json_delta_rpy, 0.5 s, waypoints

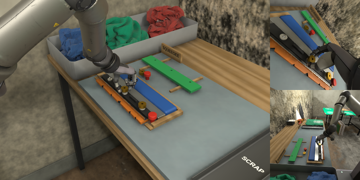R 473 -87 61, 0 0 -100, 100 -6 0, 21, tips 13 19 104, 20 52 106, 5 52 105, -8 34 55. Base. Camera 85 -756 582, 44 69 -57, 83 -55 -3

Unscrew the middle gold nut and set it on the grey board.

{"arm": {"position": {"x": -1.0, "y": 0.2, "z": 5.4}, "rotation": {"roll": 0.1, "pitch": 0.1, "yaw": 22.5}, "grip": 0.05, "thumb": {"thumb_x": 1.0, "thumb_y": 14.3, "thumb_z": -3.2}, "index": {"index_x": -1.5, "index_y": -8.9, "index_z": -3.4}, "middle": {"middle_x": -0.4, "middle_y": -6.6, "middle_z": -2.9}, "ring": {"ring_x": 0.0, "ring_y": 0.0, "ring_z": -4.4}}, "base": {"forward": 0.1, "left": 0.0, "turn_left": 0.0}}
